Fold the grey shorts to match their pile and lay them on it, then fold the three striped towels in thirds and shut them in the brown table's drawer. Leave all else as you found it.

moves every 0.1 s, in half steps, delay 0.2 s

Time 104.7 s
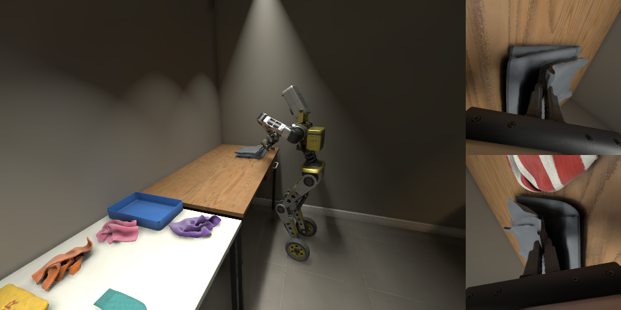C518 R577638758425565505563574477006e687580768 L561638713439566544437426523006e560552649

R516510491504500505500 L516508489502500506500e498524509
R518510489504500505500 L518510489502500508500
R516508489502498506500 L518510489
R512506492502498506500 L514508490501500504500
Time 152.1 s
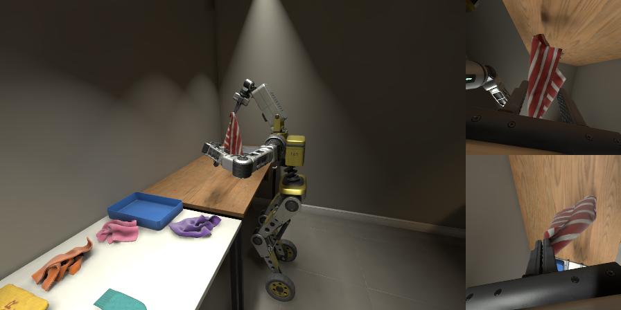C518 R501534610451586510585550482002e562523656 L484591554535531588407501537052e509579448

R495488497500482500500 L503512512509504495500
R496490495500482500500 L505510511508504498500
R496490495500480500500 L505510511507504496500e488502510
R497488497500480500500 L504510513509504495500
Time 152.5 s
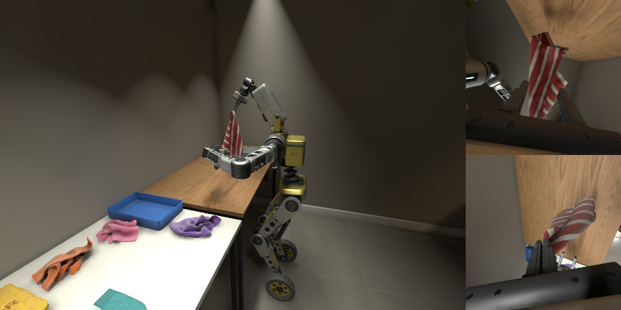C518 R500531610450587503586550494002e561524657 L485593556539524589408501540052e507581450

R497488497500480500500 L504510513509504495500
R496490495502480499500 L505512511507506496500
R496488495502482499500 L505512511507506496500
R496488495500482500500 L505512511509504495500
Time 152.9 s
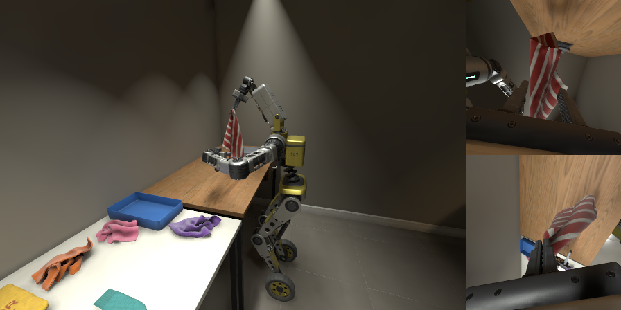C518 R500529609450587495586550508002e560525657 L486596559543517589410502543052e505583452

R497490497500480500500 L505510511509504495500
R497490497500480500500 L503510512510504497500
R497488497500480500500 L503510512510504497500
R496488495500480500500 L503510512507504496500
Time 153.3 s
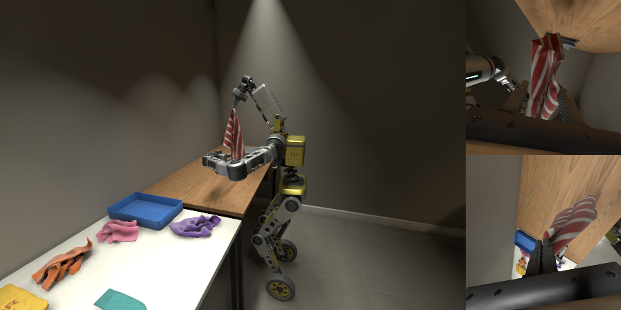C518 R499526608452587489584550521002e558526657 L487598561546510588412502547052e502585454

R496488495500480500500 L505510511507504496500
R497488497500482500500 L505512511509504495500
R499488496500482500500 L505512511509504495500
R497490497500480500500 L503510512507504496500
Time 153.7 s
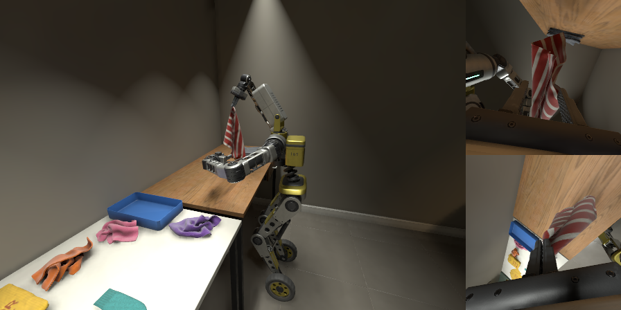C518 R498524607454587481580550533002e557527656 L488601564549503587413501549052e500588457

R497490497500480500500 L503510512507506496500
R497488497500480500500 L503512512509506495500
R498488494500480500500 L505512511509504495500
R498490494500482500500 L505510511507502496500
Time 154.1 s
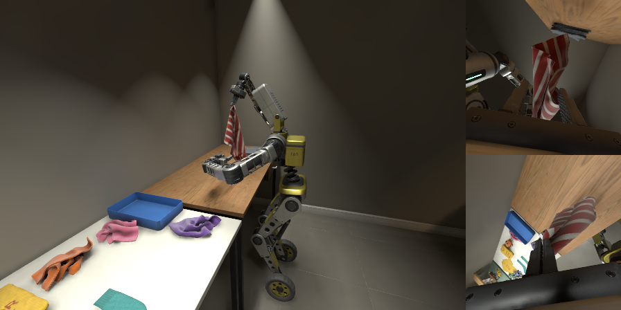C518 R498521606457587475575550544002e554527655 L489603566553496585415501553052e498592460

R499492496500486500500e502494493 L505508509506504498500
R498494499500490500500e507492496 L502506506506504498500
R500494500501494502500
hold
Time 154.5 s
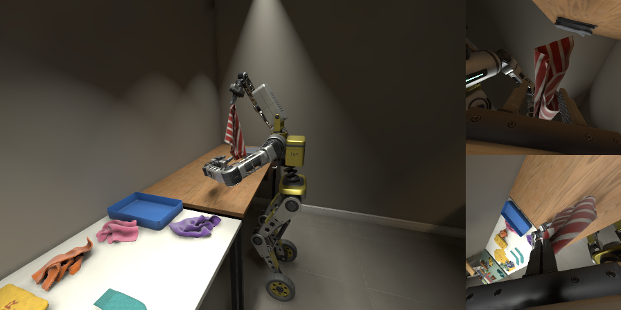C518 R497519605461587469568550554002e553526653 L490605569555489583417500555052e496596463

L500500500
hold
hold
hold
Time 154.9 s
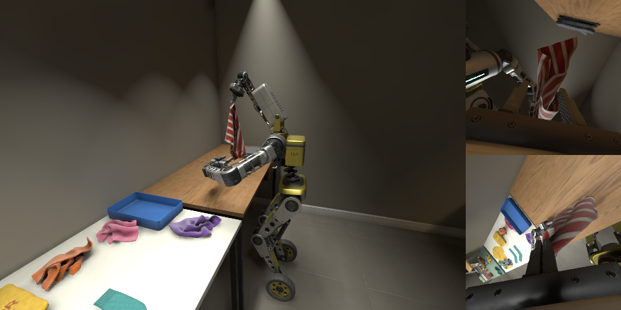C518 R497518605461587468566550556002e554526653 L490606569556488582417500556052e496596464

hold
hold
hold
hold
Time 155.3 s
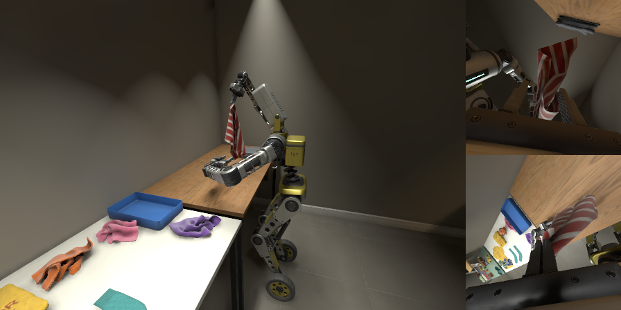C518 R497518605461587469566550556002e554526653 L490606569556488582417500556052e496596464

hold
hold
hold
hold
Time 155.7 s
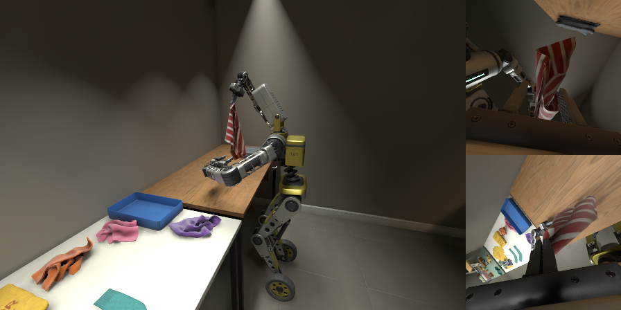C518 R497518605461587469566550556002e554526653 L490606569556488582417500556052e496596464

hold
hold
hold
hold
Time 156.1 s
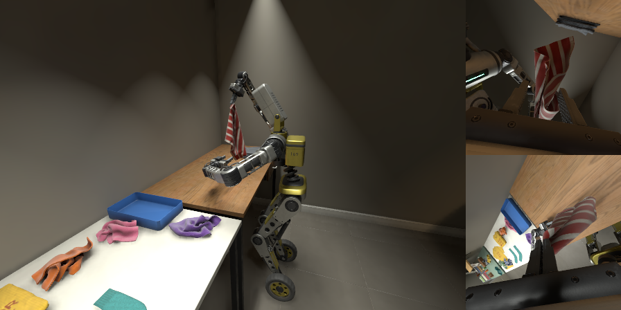C518 R497518605461587469566550556002e554526653 L490606569556488582417500556052e496596464

hold
L505500509500502500494
L508500521500504500500
L511498532500508500500
L515498539500510500500e475502536
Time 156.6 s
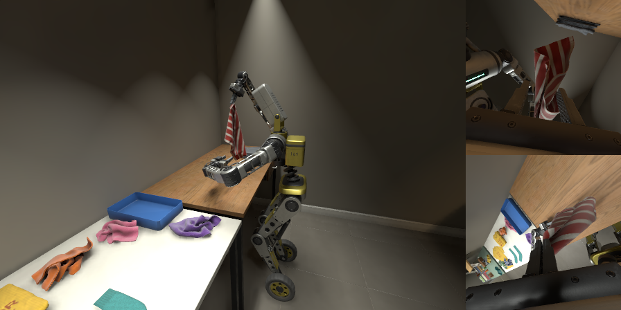C518 R497518605461587469566550556002e554526653 L490606570556488582417500556046e495596464

L516498541498510501500
L518498541498510501500
L519498540
L521498540
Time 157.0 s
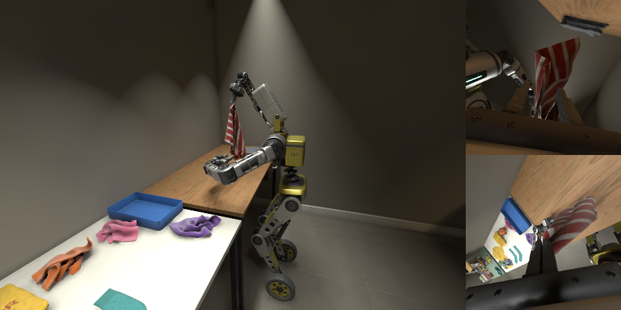C518 R497518605461587469566550556002e554526653 L494605579562488577422500563046e490598474

L527496536
L530496533
L526498526
L519500517
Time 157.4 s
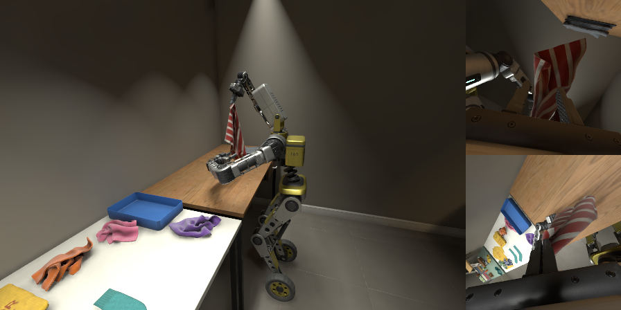C518 R497518605461587469566550556002e554526653 L498605586564488576423500564046e488599477

L511500509
hold
hold
hold
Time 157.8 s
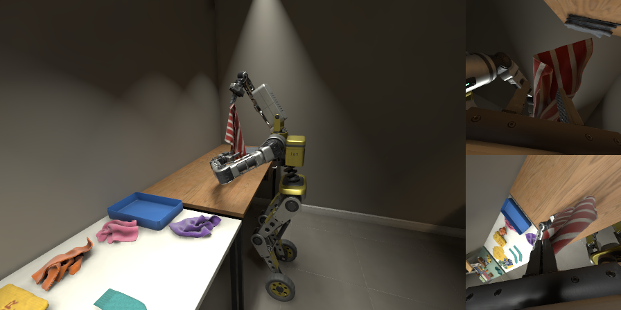C518 R497518605461587469566550556002e554526653 L503604591563488576423500564046e487600480

hold
hold
hold
hold
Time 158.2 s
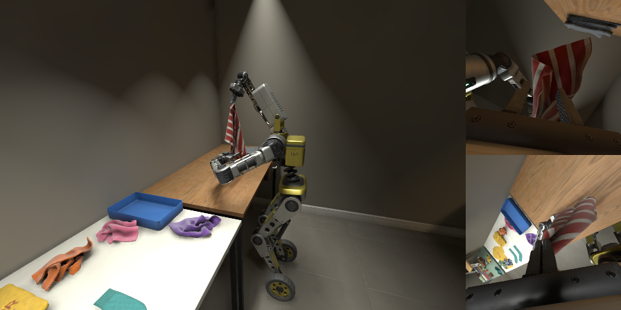C518 R497518605461587469566550556002e554526653 L503604591563488577423500564046e487600480

L500500500500500500460
L500500500500500500460
L500500500500500500471
hold
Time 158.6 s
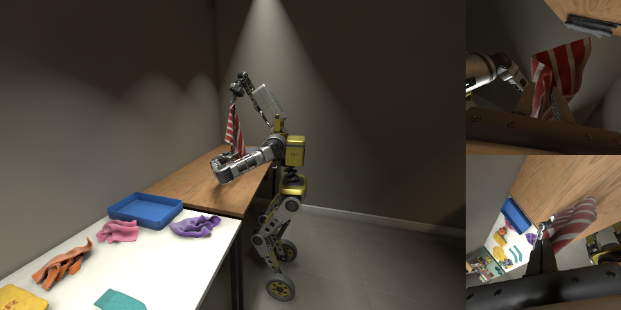C518 R497518605461587469566550556002e554526653 L503604591563488577423500564014e487600480

hold
hold
hold
hold
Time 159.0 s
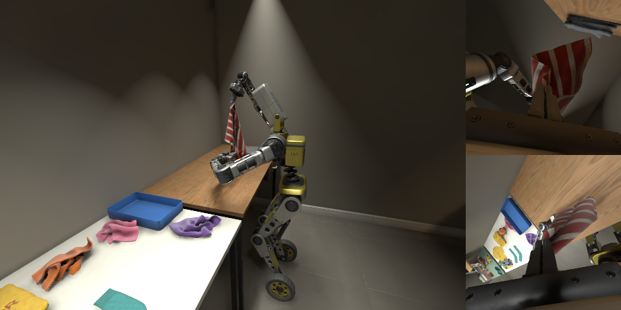C518 R497518605461587469566550556002e554526653 L503604591563488577423500564002e487600480

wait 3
R500504506499502498500 L494498493497498503500
R501508512497506497500 L489496484491496507500
R501510520497512497500 L485492475486496510500
R503512526496514495500 L479490468483494513500e506452467
R504516528496514495500 L478488467481492514500e509448464
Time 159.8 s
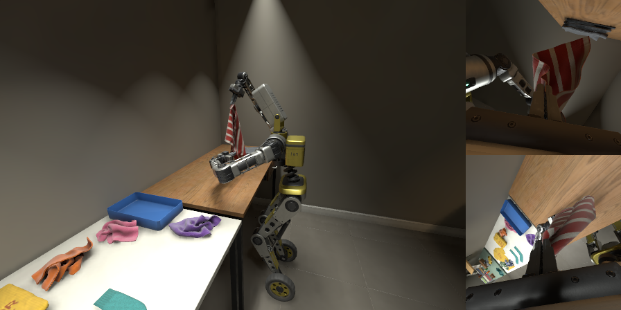C518 R497519607461587469569550553002e554526654 L501604588562494578422500562002e488598478

R502518529498516494500 L477490469481492514500e511454466
R501518527498516494500 L479488468481494516500e512458470
R503518524496514495500 L477486469481494516500e513456472
R503518524496514495500 L479486470481492514500
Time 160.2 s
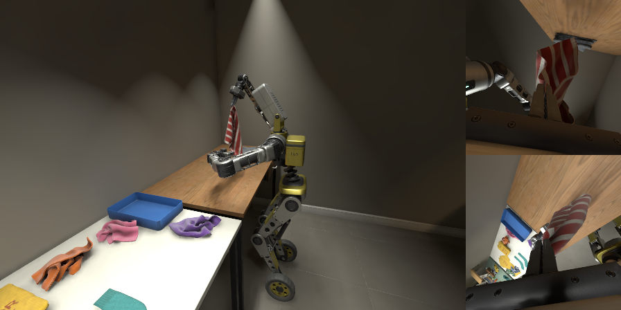C518 R498523614461588472577547542002e557529659 L496601580557514581418500557002e490586469

R503520524496516495500 L480486472481492514500
R502522522496516495500 L478484473481492516500
R500524523496516495500 L478482473481492516500
R500524523496516495500 L479482475481492514500
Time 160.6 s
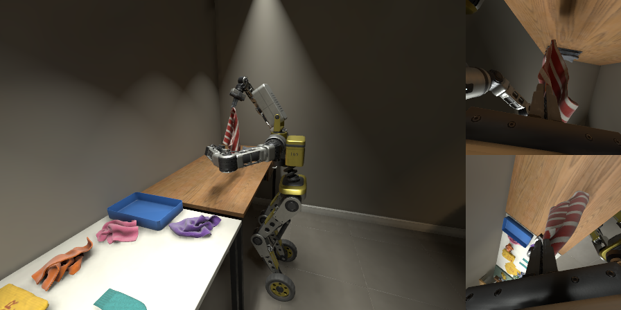C518 R498527618461588473583546533002e558531662 L491598575550529581415499553002e492579465

R501524520496514495500 L479480475481492514500
R501524520496514495500 L480478474481494516500
R501526518496516495500 L481478476481494516500
R499526519496516495500 L479480477483492513500
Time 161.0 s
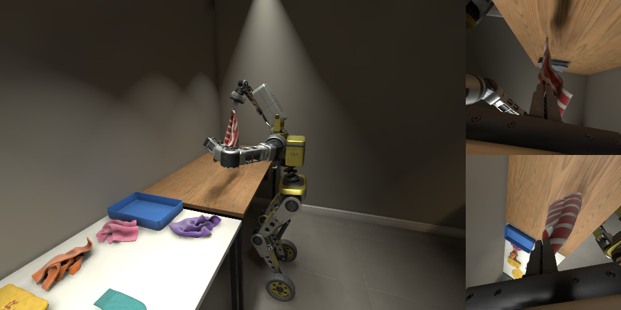C518 R499533623462589475587543522002e560534666 L487594569541546579413496548002e495572461

R498528517496516495500 L480480479483492513500
R500528515496514495500 L480478479481492514500
R502528516496514495500 L482476480481492516500
R500530516496516495500 L482474480481492516500
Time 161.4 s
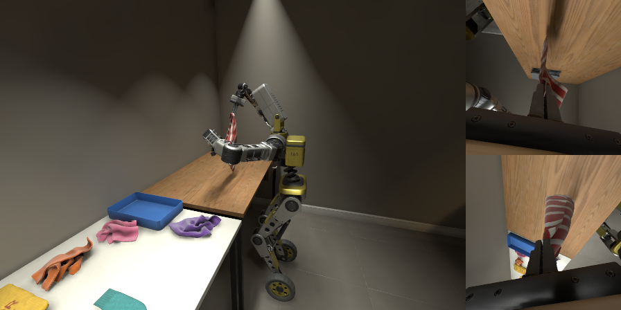C518 R499540627463590478591540509002e563538671 L482588563530562573410492544002e497566460

R500530515498516494500e514508513 L480474481481492514500
R499530513496516495500 L481474483481492514500
R499530513496514495500 L481474483481492516500
R499532511496514495500 L484474486481492516500
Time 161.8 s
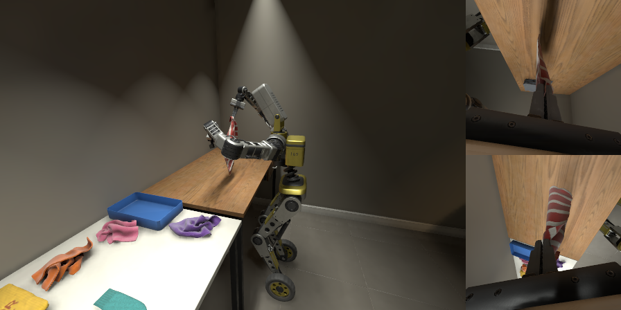C518 R499545630464591480593537499002e565540673 L478583560520573565409489540002e498561461

R496532509496516495500 L482472486481492514500
R498534507496516495500 L482472486481494514500e502464516
R498534507496514495500 L482472488481494516500
R498534507496514495500 L485470490481492516500
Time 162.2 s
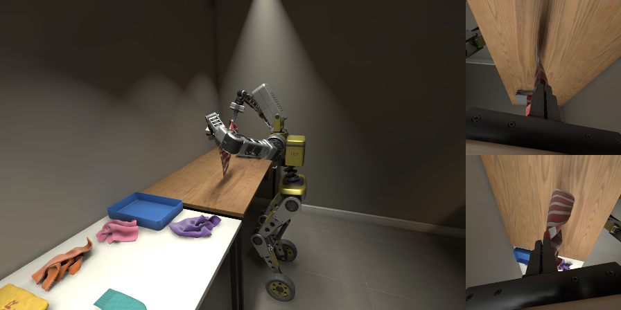C518 R498552632465592481593533486002e566543675 L474577556507583555408484537002e498555463

R498534507496516495500 L485470490481492516500
R497536505496516495500 L483470490481492516500
R497534503496514495500 L483470490483492513500
R497528503496512495500 L488474493486494510500
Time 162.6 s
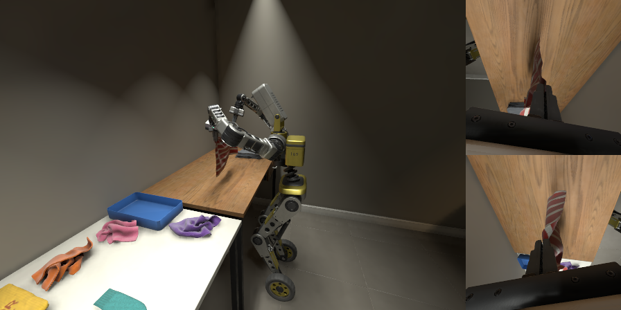C518 R498560634466593483592529475002e567546677 L470571554494590543409478534002e499548467

R499522502499510496500 L491482496490496509500
L496490499
R500502500 L498498499499498502500
hold
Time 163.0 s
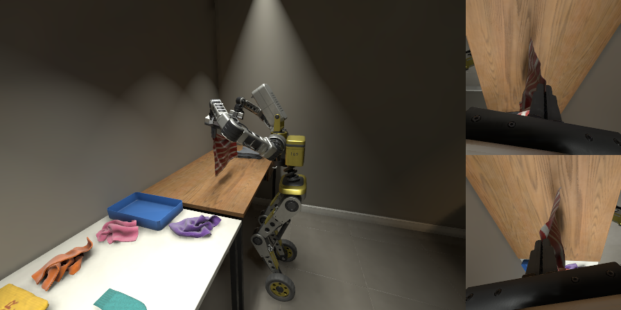C518 R497566634468593484591525467002e568548678 L468566553486593534409474533002e499542471

L500500500500500500500
hold
hold
hold
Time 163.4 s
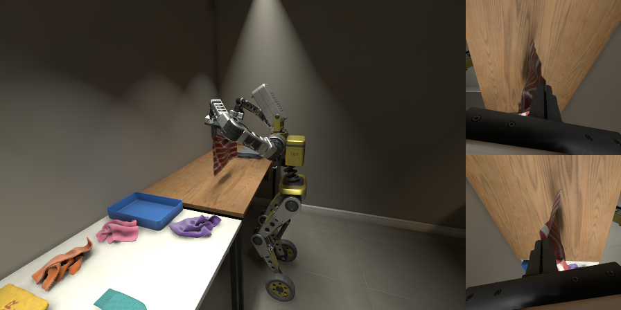C518 R497566634468593484591525467002e568548679 L467566552485593533409474533002e499542471

hold
hold
hold
hold
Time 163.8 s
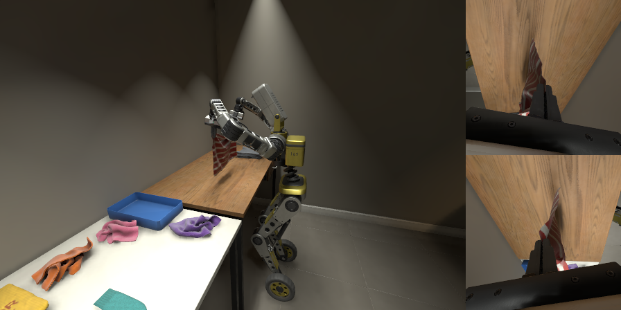C518 R497566634468593484591525467002e568548679 L467566552485593533409474533002e499542472

hold
hold
hold
hold
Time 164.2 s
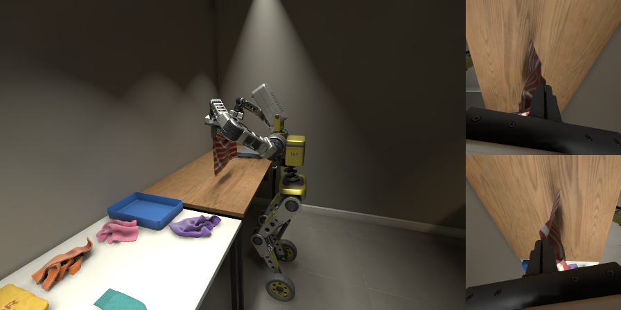C518 R497566634468593484591525467002e568548679 L467566553485593533409474533002e499542472

hold
hold
hold
hold
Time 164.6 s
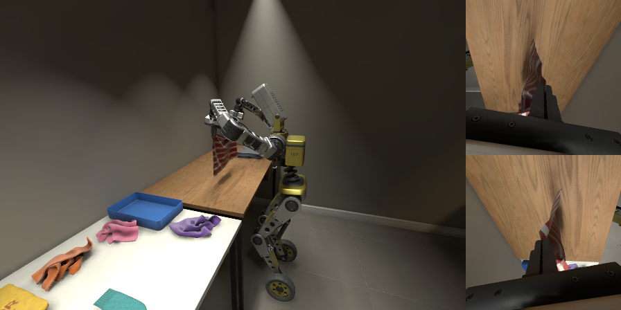C518 R497566634468593484591525467002e568548679 L467566553485593533409474533002e499542472

hold
hold
hold
hold
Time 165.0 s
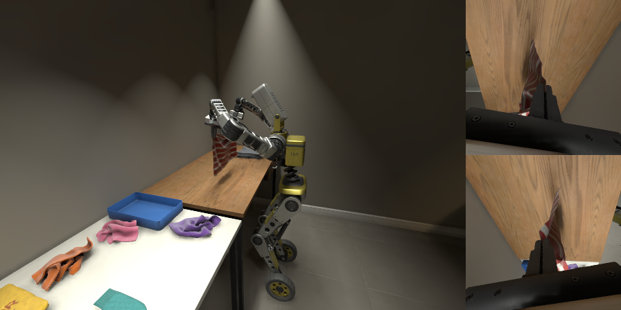C518 R497566634468593484591525467002e568548679 L467566552485593533409474533002e499542472

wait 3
B499500500
B490500500
B475500500
B461500500
B453500500
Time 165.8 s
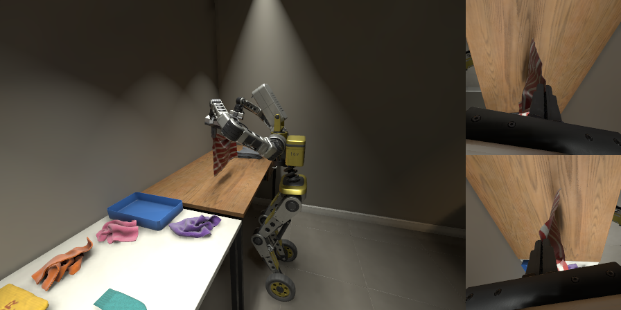C518 R498566634468593484591525467002e569548678 L468566552486593533409474533002e500542471

B454500500
B463500500
B480500500
hold
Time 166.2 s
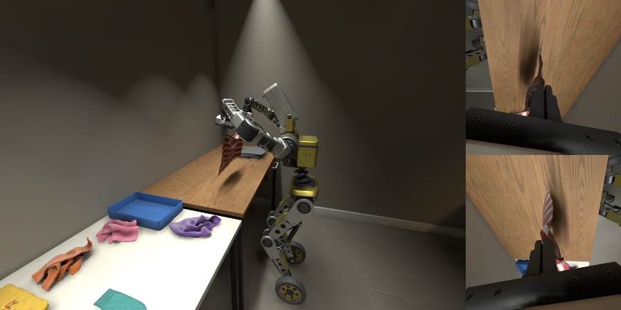C518 R517566627468593484591526467002e587548672 L487566546485593533409474533002e518542465

hold
hold
hold
hold
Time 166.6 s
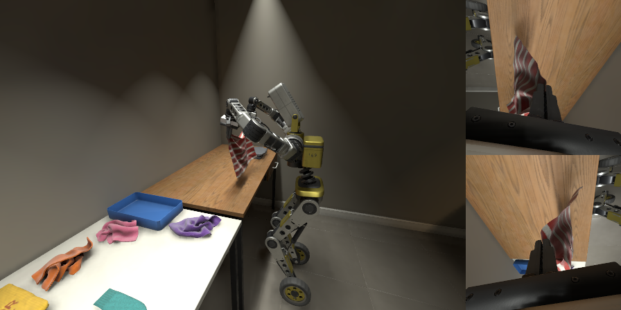C518 R521566626468593484591525467002e592548670 L491566544485593533409474533002e523542463

hold
hold
hold
hold
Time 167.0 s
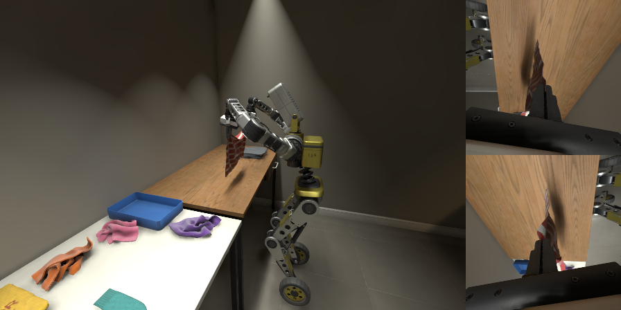C518 R521566626468593484591525467002e591548670 L491566544485593533409474533002e523542463

hold
hold
hold
hold
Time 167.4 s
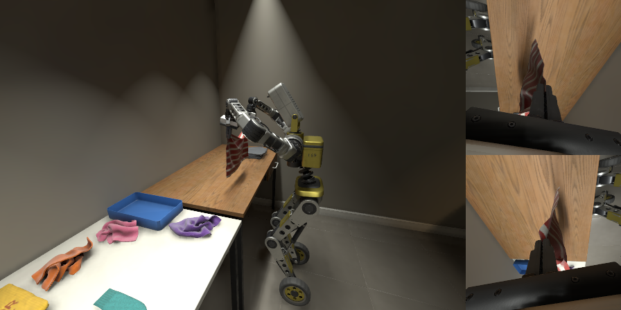C518 R521566626468593484591525467002e591548670 L491566544485593533409474533002e523542463

R487500506501500502500 L487500504501500502500
R472502512501500504500 L473500507503500503500
R457506516500500506500 L458502512504500505500
R446506521500500508500 L445502513504500507500
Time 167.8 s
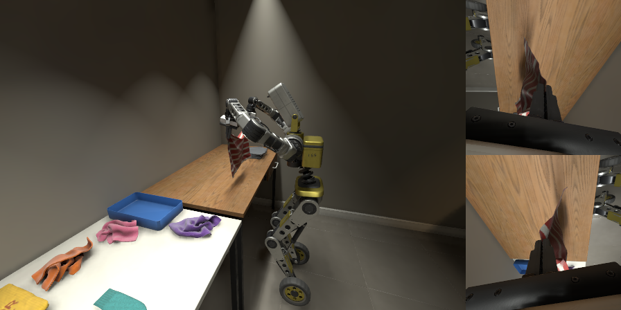C518 R520566626467593484591526467002e591549670 L490566545485593534409473533002e522542464

R442506522500498508500 L440502515504500507500
R442508522500498508500 L440502517504500507500
R442508522501500510500 L440504517504500507500
R442510522501500510500 L442504516504500507500
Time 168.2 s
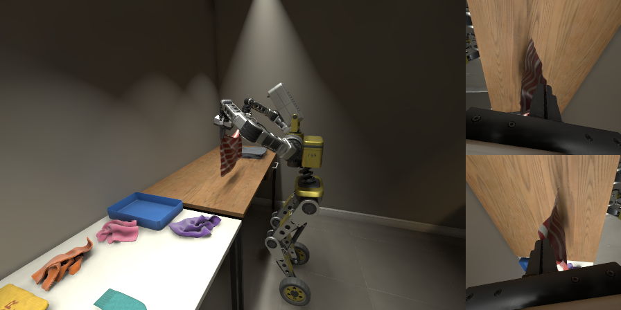C518 R509567631463592484590530468002e586550669 L479566547481591536411469532002e519543468

R442510522500500508500 L442504516506500507500e488500524
R441512520500500508500 L443504518507500509500
R443512520501498510500 L443506518505500509500
R443514520501498510500e476502488 L443506518504500507500
